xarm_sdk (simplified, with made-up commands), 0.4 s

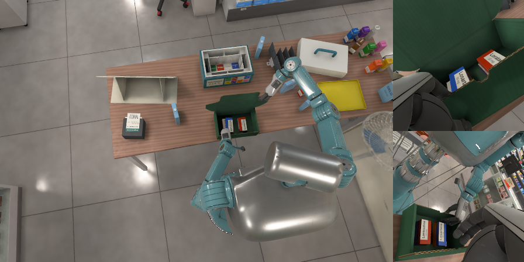R 522 -148 1027, 17 17 -97, -69 72 1, 48, tips 15 15 125, 21 78 126, 4 79 125. L 382 63 805, 7 -17 -98, -100 0 -7, 0, tips 15 -38 124, 21 -50 125, 4 -52 125. Base. Camera 4 325 2278, 29 -6 -96, -18 -98 0
right.set_servo_cartesian([521.5, -147.8, 1026.8, 179.5, 13.9, -136.2])
right.set_gripper_position(428)
right.move_thumb(15.4, 15.3, 124.7)
right.move_index(21.4, 78.5, 125.8)
right.move_middle(3.8, 78.7, 125.4)
left.set_servo_cartesian([381.9, 63.0, 805.4, -175.7, -10.0, -90.7])
left.set_gripper_position(0)
left.move_thumb(14.7, -37.5, 124.4)
left.move_index(20.8, -50.3, 125.4)
left.move_middle(4.2, -51.6, 125.4)
base.move(0.0, 0.0, 0.0)

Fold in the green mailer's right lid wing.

right.set_servo_cartesian([521.8, -147.9, 1026.6, 179.4, 13.8, -136.2])
right.set_gripper_position(424)
right.move_thumb(15.3, 15.8, 124.7)
right.move_index(21.4, 78.3, 125.8)
right.move_middle(3.7, 78.6, 125.4)
left.set_servo_cartesian([381.6, 62.7, 792.0, -175.8, -10.0, -90.6])
left.set_gripper_position(1)
left.move_thumb(16.2, -48.8, 120.8)
left.move_index(20.5, -44.3, 123.1)
left.move_middle(3.9, -47.6, 123.5)
